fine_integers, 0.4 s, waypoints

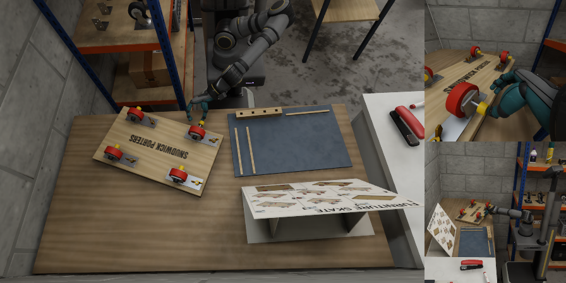R 469 -136 70, 64 -22 -73, -29 -96 3, 32, tips 2 16 103, 20 61 105, 6 61 105. Base. Camera 973 -34 890, -44 -4 -90, 1 100 -5
46912,-13568,7003,27780,-3898,10810,3168,167,1635,10323,2007,6056,10508,590,6071,10478,0,0,0

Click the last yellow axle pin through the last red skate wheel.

48677,-14085,6668,27687,-3957,10891,2811,2214,2034,10432,2006,6123,10531,498,6067,10487,6,-12,0
